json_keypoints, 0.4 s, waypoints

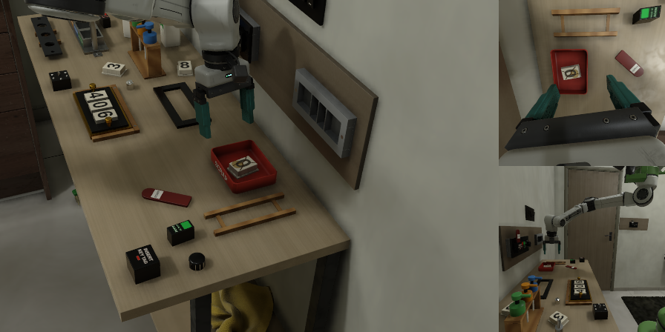R 920 127 948, 9 -15 -98, -88 -48 0, 89. Base. Camera 835 -818 1590, 11 78 -62, 99 -10 5
{"arm": {"points": [909.4, 145.7, 1066.4, 968.0, 153.3, 948.6, 872.3, 100.8, 948.2]}, "base": [0.0, 0.0, 0.000]}

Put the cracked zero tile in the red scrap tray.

{"arm": {"points": [906.9, 145.0, 1068.3, 966.9, 153.6, 950.0, 866.9, 98.9, 950.3]}, "base": [0.1, 0.2, 0.000]}
